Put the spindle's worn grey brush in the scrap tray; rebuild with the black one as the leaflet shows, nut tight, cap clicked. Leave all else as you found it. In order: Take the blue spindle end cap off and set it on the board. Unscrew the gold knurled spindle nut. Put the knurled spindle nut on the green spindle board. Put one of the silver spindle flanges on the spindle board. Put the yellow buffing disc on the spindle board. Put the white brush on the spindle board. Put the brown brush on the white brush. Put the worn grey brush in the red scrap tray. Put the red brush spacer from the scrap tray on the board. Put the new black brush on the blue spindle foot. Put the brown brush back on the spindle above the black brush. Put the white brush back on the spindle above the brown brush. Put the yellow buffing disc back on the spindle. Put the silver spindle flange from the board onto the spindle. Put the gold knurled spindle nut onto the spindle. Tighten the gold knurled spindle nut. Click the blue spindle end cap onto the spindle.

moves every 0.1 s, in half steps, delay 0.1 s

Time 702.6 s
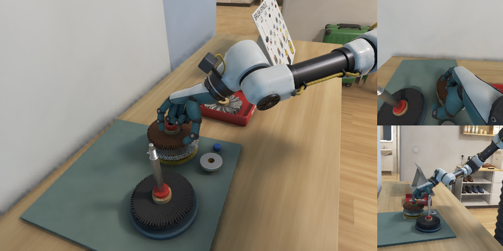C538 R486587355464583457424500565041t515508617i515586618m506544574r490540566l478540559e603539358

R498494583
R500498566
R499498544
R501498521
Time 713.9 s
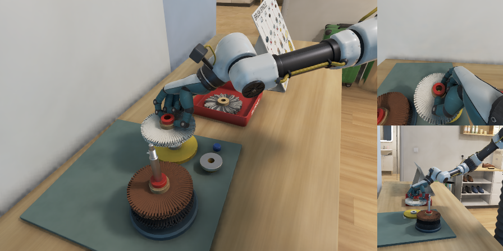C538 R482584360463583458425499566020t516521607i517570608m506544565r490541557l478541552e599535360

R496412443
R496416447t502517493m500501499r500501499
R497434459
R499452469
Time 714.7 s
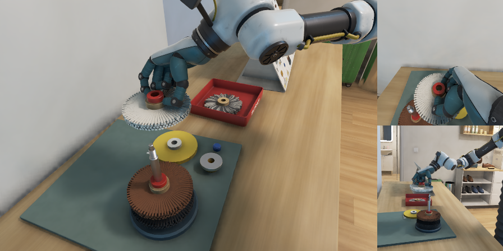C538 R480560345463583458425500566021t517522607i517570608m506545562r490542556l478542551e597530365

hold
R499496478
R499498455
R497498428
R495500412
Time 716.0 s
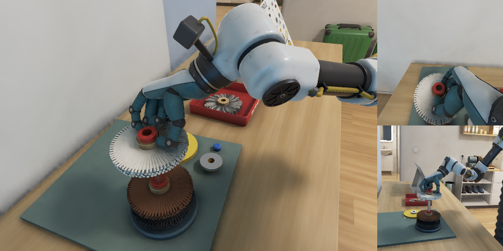C538 R479566323463583458424500565021t517522607i517570608m506545562r490542556l478542551e593550339

R501548498
R502554496
R503568499t500516495r500501500
R498562499
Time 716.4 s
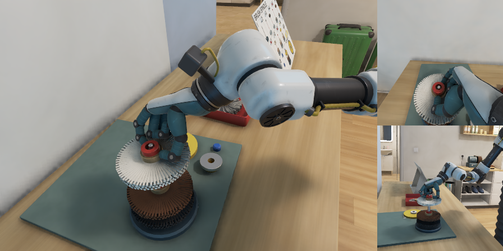C538 R480576324464583458424500565021t517522607i517570608m506545562r490542556l478542551e595552335

R499544497
R501526498
R501510498
hold
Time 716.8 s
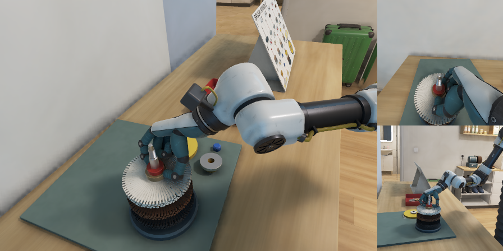C538 R479586324463583458424500565021t516522607i517570608m506545562r490543556l478542551e597554332

hold
Rt502512496i502488495
Rt501504499i501495499
Rt500499500i500501500
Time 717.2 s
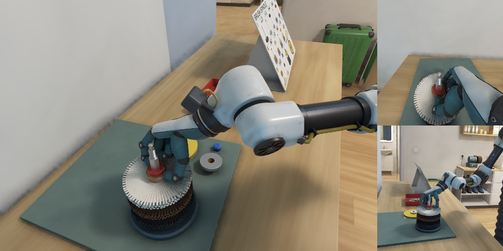C538 R479587324463583458424500565021t516522607i517570608m506545562r490543556l478542551e597554332

Rt499497500i499503500
Rt498495500i499505500
R503496499t498487508i498517510m500499505r500498503l500500503
R511484510t499488510i499513510m500499506r500497504l500499503
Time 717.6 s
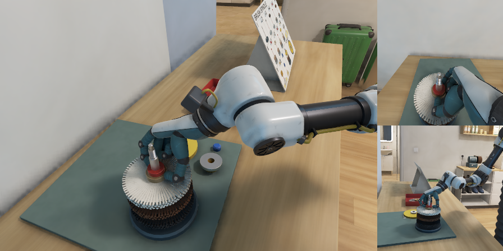C538 R479587324463583458424500565025t516519607i516573608m506545562r490543556l478542551e597554332

R520472523t498492508m500500506r500498506l501498506
R529466536i500503502m500500506
R532462548t499500501i500500501m500499505l500500503
R526482561t502501500i500499500m500499504r500500502l500500502
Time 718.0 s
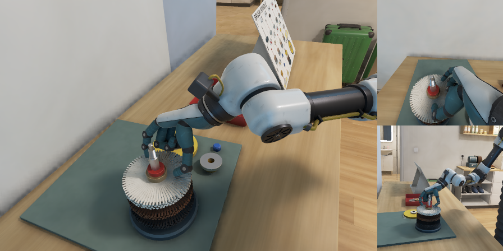C538 R482582328463583458425500566043t513508617i515586618m506545570r490540562l479540557e600551339

R513508570r500500502l500500502
R505530584m500500501r500500502
R500540593m500500501r500500502
R500548598l500499501
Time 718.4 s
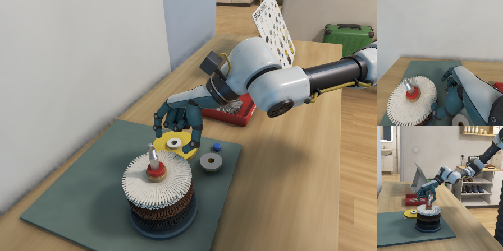C538 R486583343463583458424500565041t515509617i515585618m506544574r490540565l479540559e603542354

R499550595
R500552589
R499552581500502500500
R501544564
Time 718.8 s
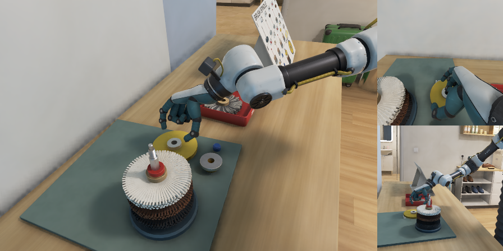C538 R486594363464583457424500565041t515509617i515585618m506544574r490540566l478539560e601538358

R500528542
R502512519
R503502504
hold
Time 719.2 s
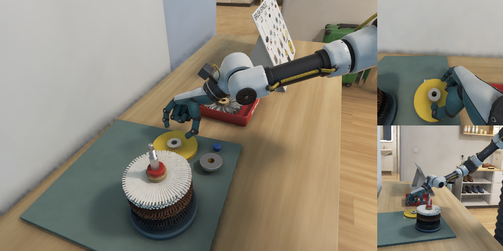C538 R486601373463583457425501566041t515509617i515585618m506544574r490540566l478539560e597538357

hold
hold
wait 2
R499496497
hold
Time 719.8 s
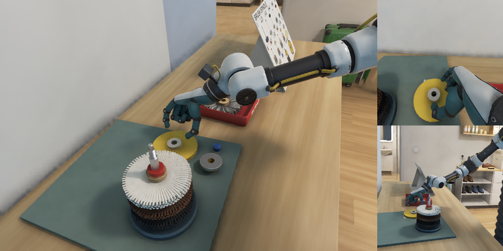C538 R486601373463583458425500566041t515509617i515585618m506544574r490540566l478539560e597538357

hold
hold
R499508493t500505492i500495492
R494520488
R493526488t500504493i500496493
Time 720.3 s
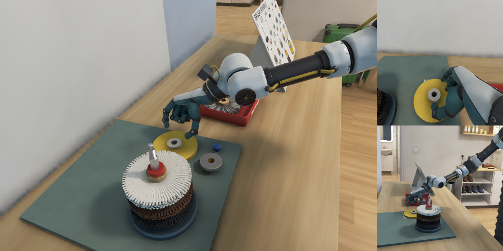C538 R485602373463583458425500566039t515510615i515584616m506544574r490540566l478539560e597539356

R491526487502500501500t501504496i501496496
R493526488t501504497i501495497
R494522488t501505498
R495514491t501505499i501495500
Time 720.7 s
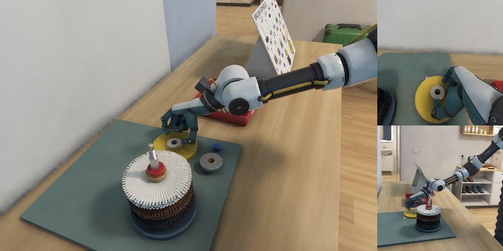C538 R483609371463583458425500566029t516516607i516577608m506544574r490540566l478539560e593542350

R497510492t500505500i500495500
Ri500495500
Rt499498500i500495500
Rt500501499i500497499
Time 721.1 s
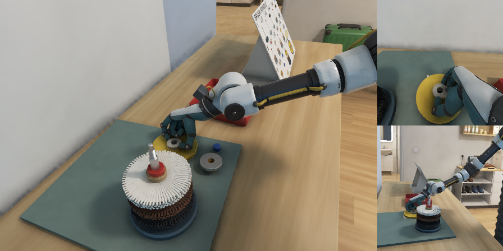C538 R482611369463583458425500566022t516521607i517572608m506544574r490540566l478539560e590543348

Rt501507498i502492497m500500497r500500498l501501498
Rt501514496i502488494r500500497
Rt501515496i502487494m500500497l501500497
Rt501517495i502484493m500500497r500500497l501500497
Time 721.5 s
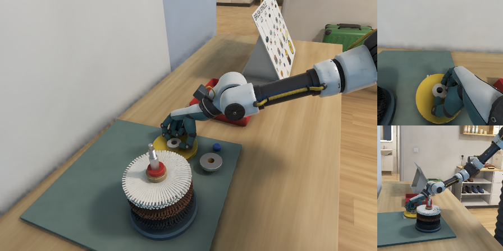C538 R482611370463583458425500566021t517521606i517570607m506544572r490540564l479540558e590543348

R501494498m500500497r500500497
R502476496i503484493m500500497r500500497l500500498
R502452492m500500497r500500497l500500498
R499424479
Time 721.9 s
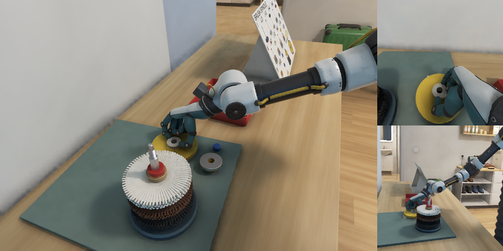C538 R482609369463583458425500566021t517521607i517570608m506544568r490540560l479539555e591543349

R499404464m500500497r500501497l500501498
R498394453
R496394443m500500497l500501498
R496398438
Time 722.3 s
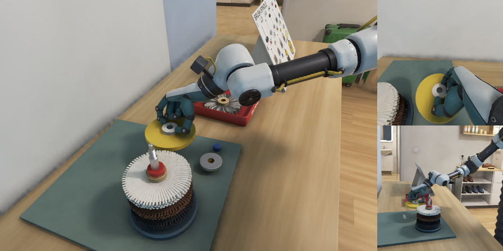C538 R482590362463583459425499566021t517521607i517570608m506544565r490541558l479540553e598539357

R496398438m500501498r499501499
R494402442
R495408445l500501499
R496426456r500501499
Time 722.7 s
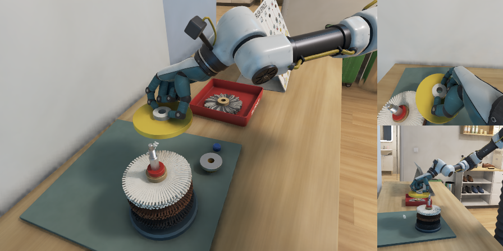C538 R481570350463583459425499566021t517521607i517570608m506545563r490542557l478541552e599533362

R497448468
R500470482
hold
R501496498500498500500
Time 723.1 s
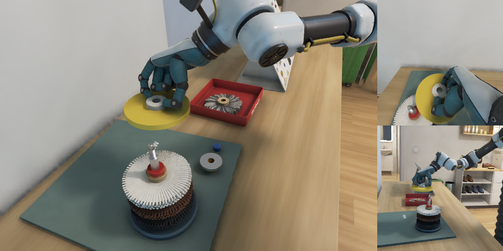C538 R480561345463583458425500566021t517521607i517570608m506545563r490542556l478542551e597531364

hold
hold
R499498478
R497498454
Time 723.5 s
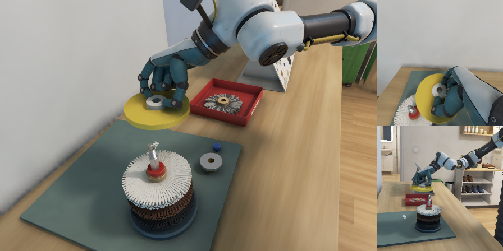C538 R480561345463583458424500565021t517521607i517570608m506545563r490542556l478542551e597530364

R493498426
R491500412500500500500
R493502417
R495504436
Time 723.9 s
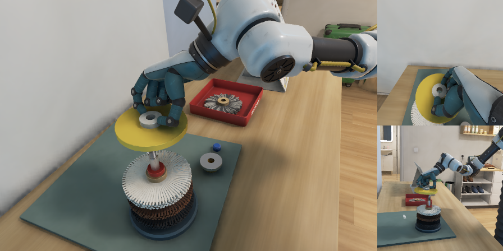C538 R479562330463583458424500565021t517521607i517570608m506545563r490542556l478542551e593543350

R497510463
R501518485
R504522497
R503526499
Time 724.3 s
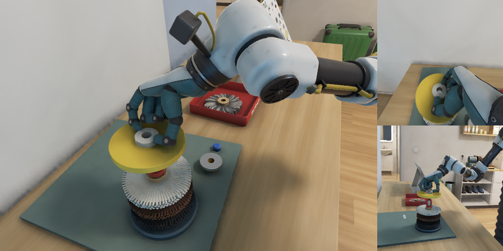C538 R478565323464583458424500565021t517521607i517570608m506545563r490542556l478542551e592549339

R501530498
R501536498
R502538496
R501538498
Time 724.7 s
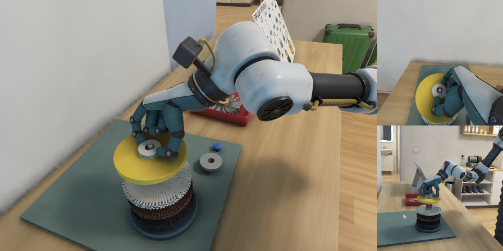C538 R478572323463583458424500565021t518521607i517570608m506545563r490542556l478542551e593551336

R503538499
R496530498t499517493i503485494r500501500
R499512497
hold
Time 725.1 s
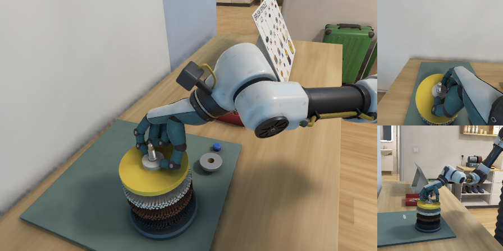C538 R479579323464583458424500565021t517521607i517570608m506545563r490543556l478542551e595553334

hold
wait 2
Rt500509497i501491497
Rt501500500i500499500
Rt500498500i500502500
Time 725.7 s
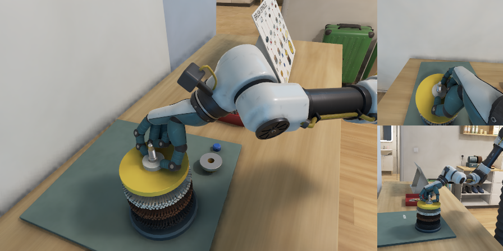C538 R479579323463583458424500565021t517521607i518570608m506545563r490543556l478542551e595553334

Rt499496500i500504500
Rt498490504i498512504m500499503r500499502l500499501
R500496500t498483514i498519516m500499507r500500504l501497503
R508484506t499487516i499512515m500499509r500499504l501498505
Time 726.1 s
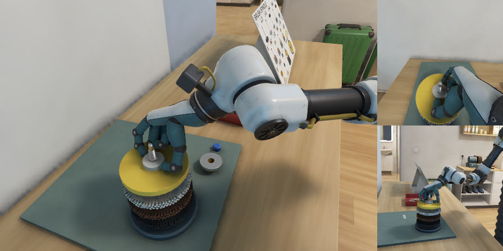C538 R478579323463583458424500565031t516515609i517578611m506544564r490542557l478541551e595553334

R519480516t500491511i499507510r500498506
R525472527t497498504i498504503m500500505r500498505l500500502
R528456533t496501501i498503502r500499504l500500502
R527454528t498500500i499501500
